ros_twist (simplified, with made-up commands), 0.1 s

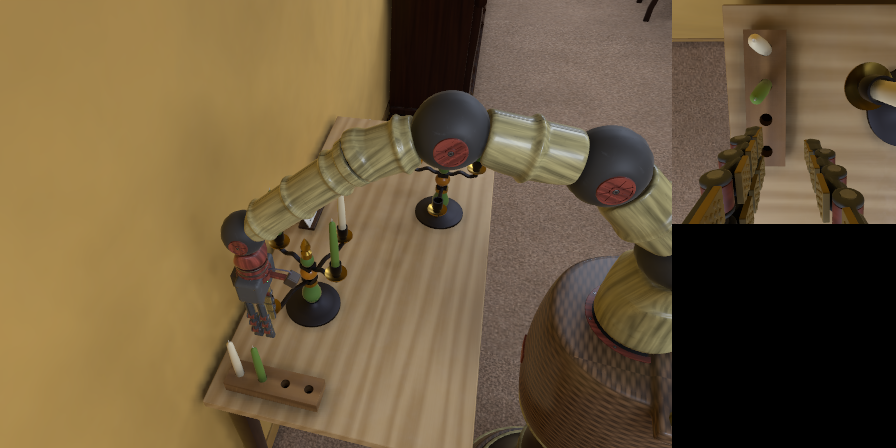R 743 159 250, -1 -1 -100, 14 -99 1, 34. Base. Camera 327 700 1177, 29 -66 -70, -93 -35 -5

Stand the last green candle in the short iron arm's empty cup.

twist: {linear: {x: 0.076, y: 0.087, z: -0.055}, angular: {x: -0.02, y: -0.03, z: 0.06}}
gripper: {position: 0.034}
cmd_vel: {linear: {x: 0.000, y: 0.000}, angular: {z: 0.00}}
